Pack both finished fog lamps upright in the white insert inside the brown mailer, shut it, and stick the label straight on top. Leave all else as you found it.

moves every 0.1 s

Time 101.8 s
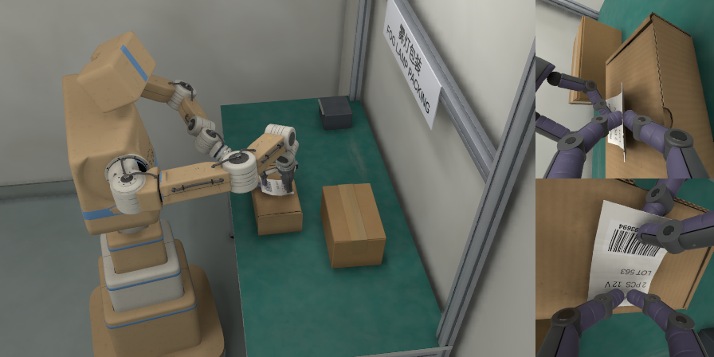C544 R509860618502594534471468590001t500492645i500510647e475783551 L490858617579547460446584493000t500505645i500493646e416829701

R498504500
R498504500t500496502
hold
R498504500t500494503
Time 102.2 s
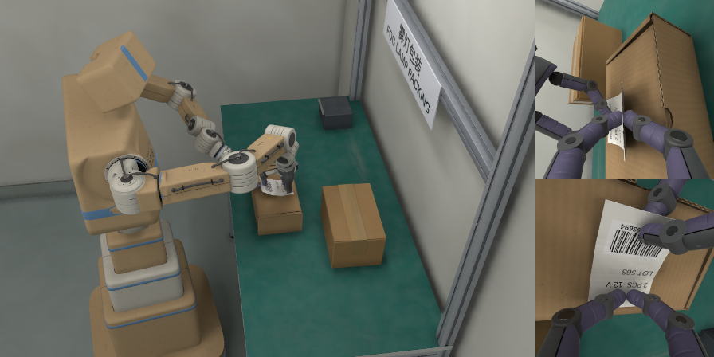C544 R509860618502594534471468590000t500493645i500510647e475783551 L490858617579547460446584493000t500505645i500493646e416829701

hold
Rt500493503
Rt500492504
Rt500491504
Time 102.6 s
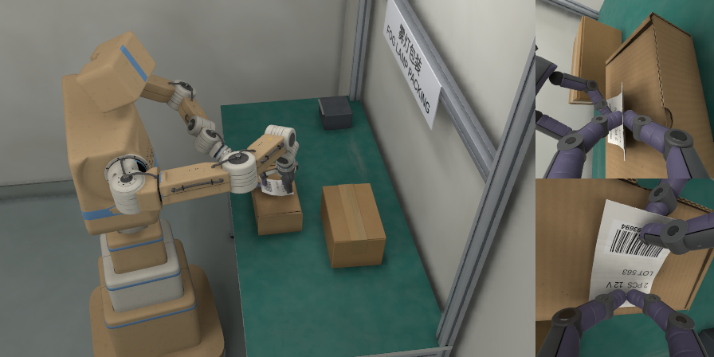C544 R509861617502594534471468590000t500493644i500510647e475783551 L490858617579547460446584493000t500505645i500493646e416829701

Lt500493497i500511495
Rt500490504 Lt500498499i500504499
Rt500489504 L500498500t500501500i500499500
L500496500t500503500i500497500
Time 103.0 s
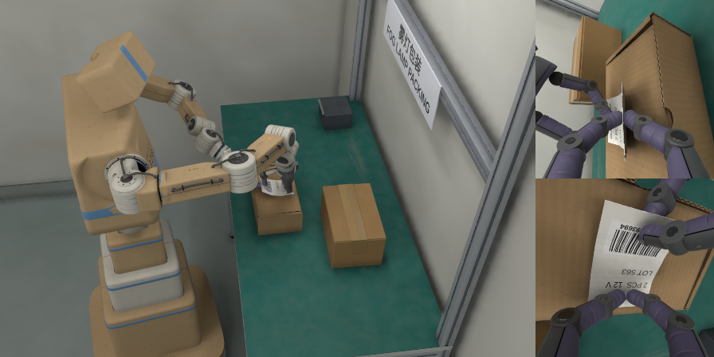C544 R509860618502594534471468590000t500493645i500510647e475783552 L490858617579547460446584493000t500505646i500492647e416829701

R498505500t500489505 L501495500t500505500i500495500
R498505500t500488505 L500496500t500510500i500492500
L498497500t500510500i500495500
Rt500487505 L497497499t500509500
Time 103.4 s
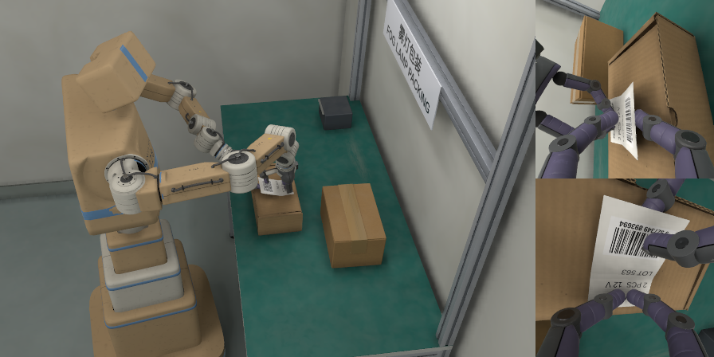C544 R509860618502594534471468590001t500492645i500510647e475783552 L490857617579547461446584492015t500517646i500485647e416829701

L496498499t500505500
R498504500t500486506
Lt500500499
Rt500486505 L496498499t500499500
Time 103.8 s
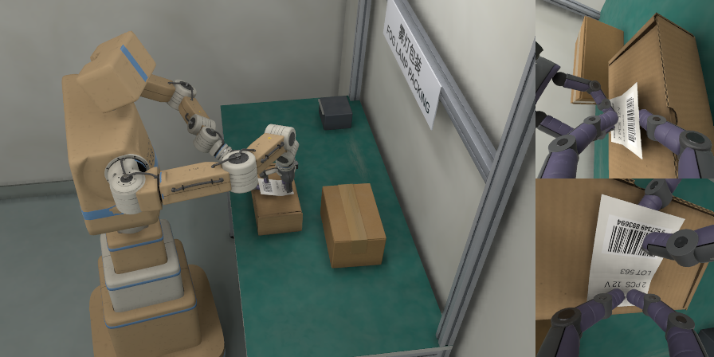C544 R509860618502594534471467590002t500491646i500510647e475783552 L490857617579547461447584492018t500520646i500485647e416829701

Rt500486505 Lt500498500
Lt500497500
R498505499t500486505 L497499499t500497500
Rt500485505 Lt500497499
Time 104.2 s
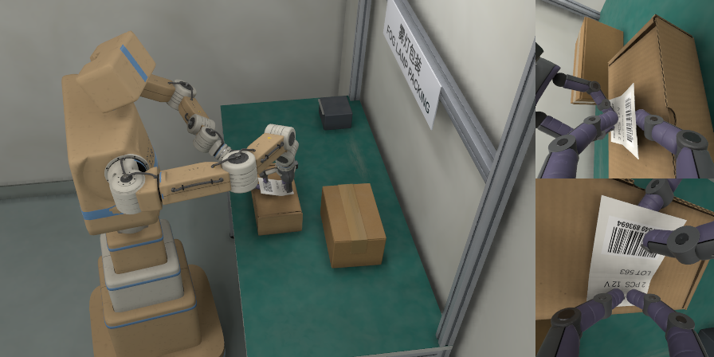C544 R509860618502594535471467590002t500491646i500510647e475783552 L490857617579547460447584493015t500517646i500485647e416829702

hold
Rt500485504 Lt500498499
hold
Rt500486504
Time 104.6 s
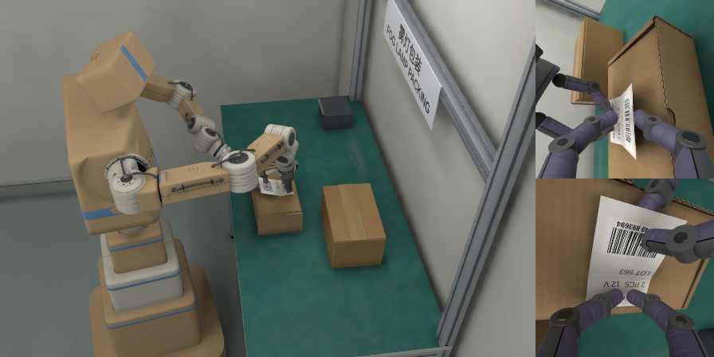C544 R509860618502594535471467590003t500490645i500510647e475783552 L489857617579547460447584492014t500516646i500485647e416829701

Lt500499500
hold
L498499500
hold
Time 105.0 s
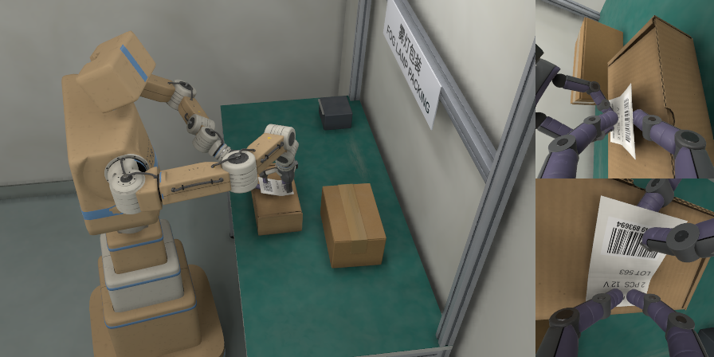C544 R509860618502594535471467590003t500490645i500510647e475783552 L489857617579547460446584492014t500515646i500485647e416829702

Rt500487505
hold
hold
hold
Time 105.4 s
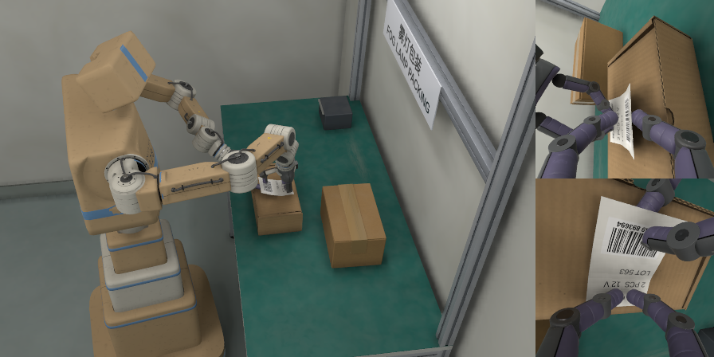C544 R509860618502594535471467590003t500490646i500510647e475783552 L489857617579547460446584493013t500515646i500485647e416829702

Rt500488504
Lt500501500
hold
hold
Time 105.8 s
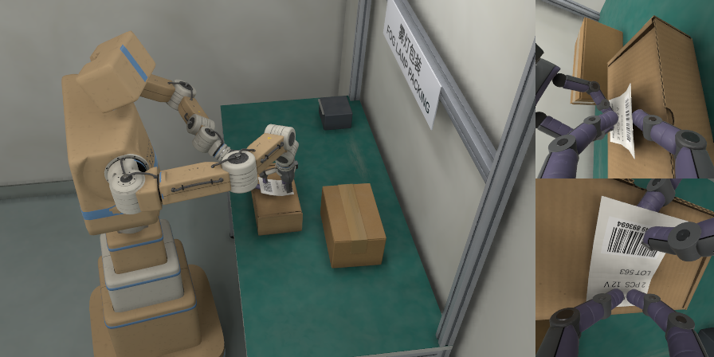C544 R509860618502594535471467590002t500491645i500510647e475783552 L489857617579547460446584493014t500516646i500485647e416829702

L497499500
R498504499 L494499499
R498502499 L489499499e499499503
R497500499 L485498500501501501500e498498506
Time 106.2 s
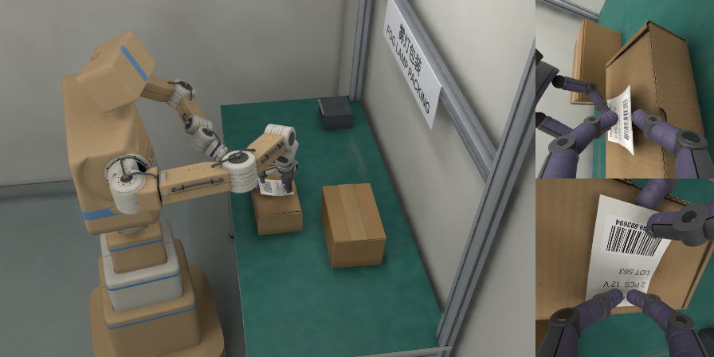C544 R509860618502594535471467590003t500490646i500510647e475783552 L486857617579547460446584493014t500516646i500485647e415829702

R492496497 L483494507502503501500e495495513
R485493495t500490504 L484490517504506501500
R478495495 L488484529506509501500
R475499496t500499501 L492480538508511501500t500506500i500494500e495466537
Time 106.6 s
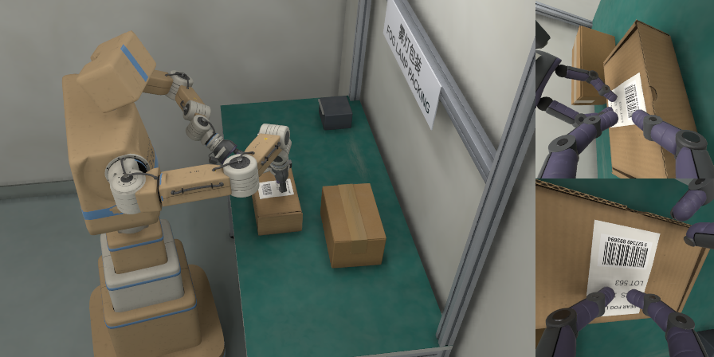C544 R504858617502594534471468590013t500480650i500510647e476782547 L481853623575550457445584501014t500516646i500485647e412825711

R481504497t500504499 L495477546508511502500t500513500i500487500
R491508498t500506498 L497474550508511502500
R497509499t500505498 L498474549507510502500
Rt500502499 L498475545507510502500t500502500
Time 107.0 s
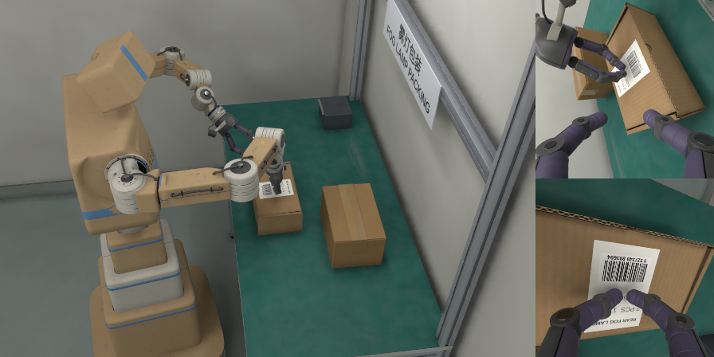C544 R500860616502594534471468590003t500490646i500510647e476784544 L479842645567556451446582521039t500529646i500473647e407809726

R498503500 L498481534505507502500
R496498500t500498501 L499487523503505501500
R489494499 L499493511
R482491497 L499497503501501501500
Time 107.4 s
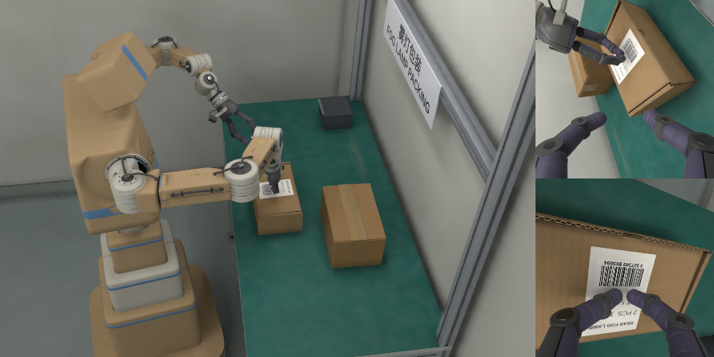C544 R498860617502594534471468590004t500490646i500510647e476784544 L479838653563559449447580527040t500529646i500472647e402802732

R477494495
R477500495t500501500
R485506497
R494508498
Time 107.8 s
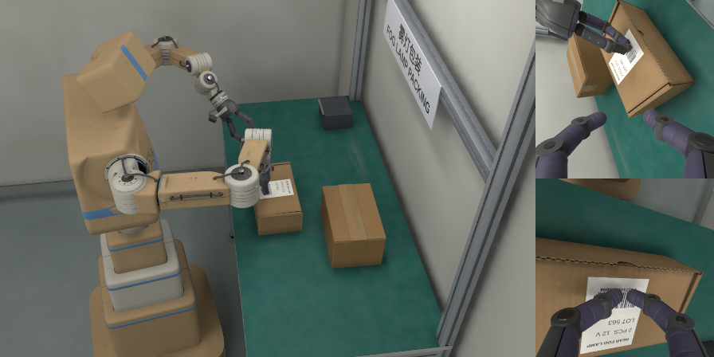C544 R490860615502594534471468590003t500490646i500510647e477785540 L479838653562560449446580528040t500529646i500472647e403801732

R499506499
R499503499t500499500
R499500500
R501496500t500497501
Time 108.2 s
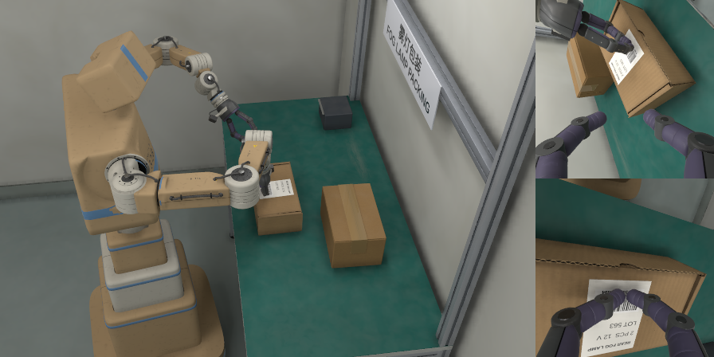C544 R490861615502594534471468590001t500492645i500510647e477786540 L479838653562560449446580528040t500529646i500472647e403801732

R510492502t500496502
R521489503
R532491504t500499500
R538495505t500501500
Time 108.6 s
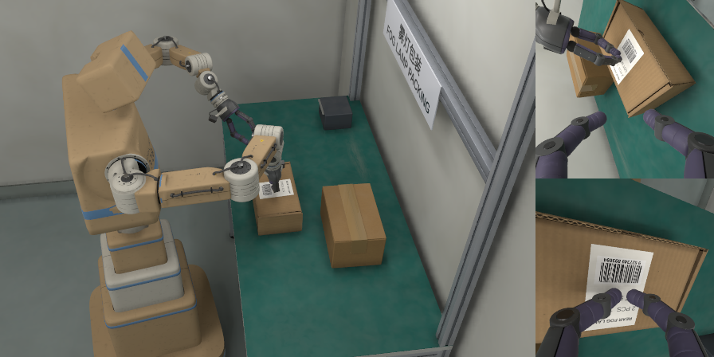C544 R501858617501594534471468590004t500489646i500510647e476783544 L479838653562560449446580528040t500529646i500472647e403801732

R532499504
R523502503t500501500
R512506501
R503508499
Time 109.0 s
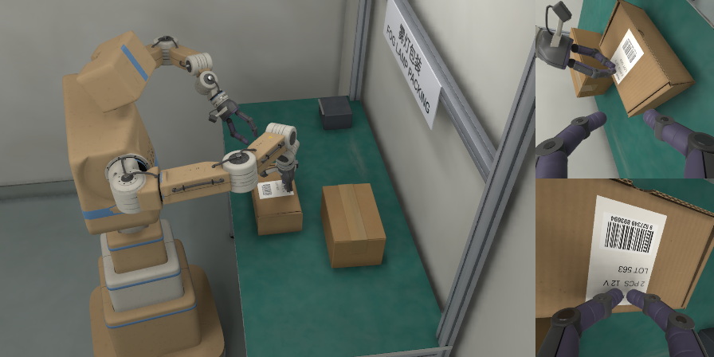C544 R509860618501594534471468590003t500491646i500510647e475783552 L479838654562560449446580527040t500529646i500472647e403801732

R499506499
R498503499
R498497500t500497501
R498490498t500490501i500505500
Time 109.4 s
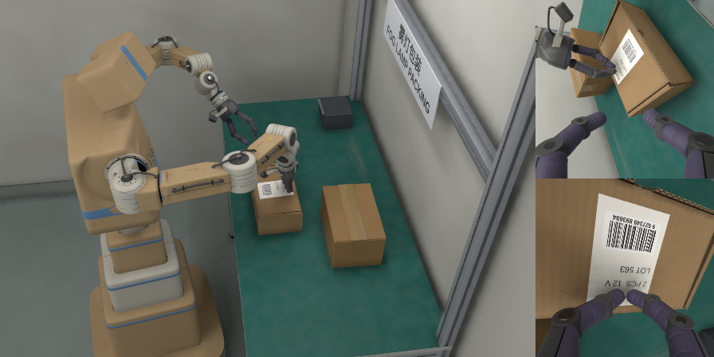C544 R509860618502594534471468590003t500490646i500510647e475784552 L479838653562560449446580527040t500529646i500472647e403801732

R497479489t500477501i500517500
R496471476t500482500i500518500
R495469462t500490500i500513500e502480464
R495468454
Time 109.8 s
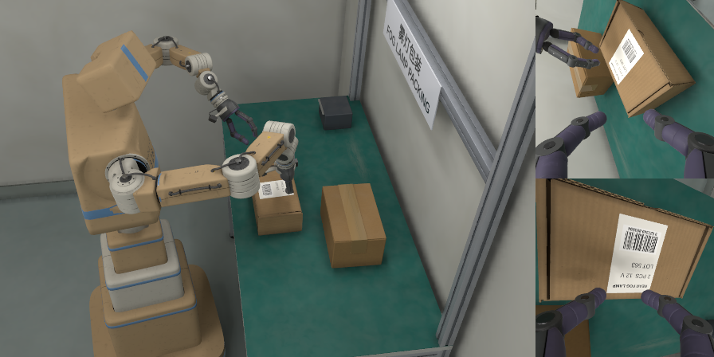C544 R509850610502594534471468590038t500471646i500526647e476778541 L479838653562560449446580527040t500529646i500472647e403801732

R495468449
R495470450e493478457
R495476461e492479470
R496483474e493483482
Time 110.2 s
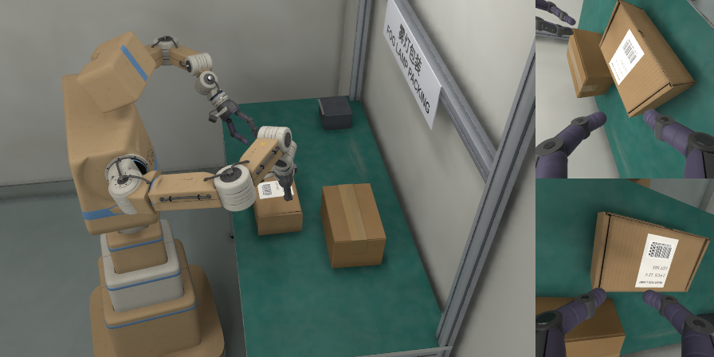C544 R507838589502594535471467590040t500471646i500528647e473769522 L479838653562560449446580528040t500529646i500472647e403801732

R497492487e496490493
Re499496501
hold
hold
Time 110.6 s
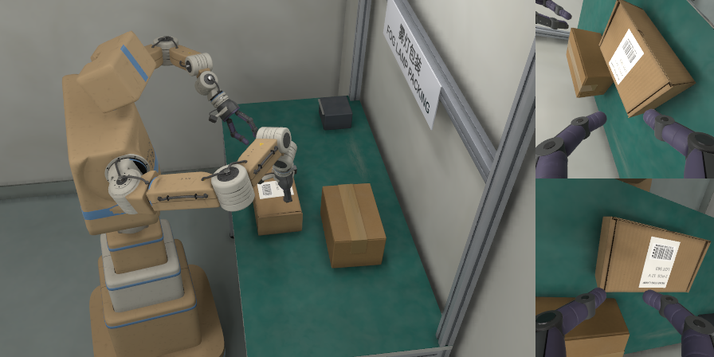C544 R506837587502594534471468590040t500471646i500528647e472767520 L479838653562560449446580528040t500529646i500472647e403801732

hold
hold
R499498500
hold
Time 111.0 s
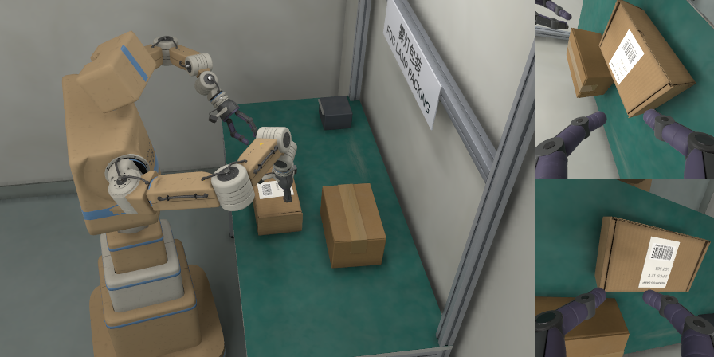C544 R506836587502594534471468590040t500471646i500528647e472767520 L479838653562560449446580528040t500529646i500472647e403801732

R499498500
hold
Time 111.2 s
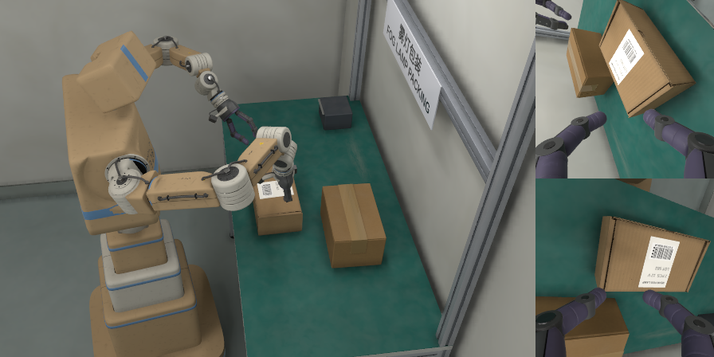C544 R506836587502594534471468590040t500471646i500528647e472767520 L479838653562560449446580528040t500529646i500472647e403801732

hold
hold
hold
hold
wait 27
done
